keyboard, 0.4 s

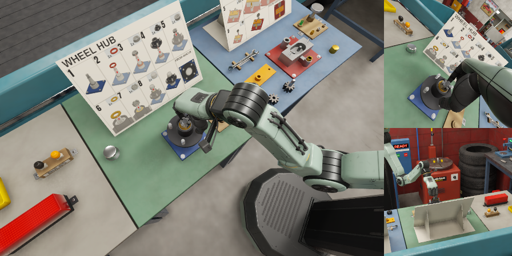R 4 568 260, 1 100 0, -73 1 68, 31, tips 20 24 149, 19 96 150, 8 53 89, -14 48 80. Camera 709, 1 92 39, 100 -1 0

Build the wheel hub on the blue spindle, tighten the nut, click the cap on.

> d23 s12 x3 index 0 -5 0
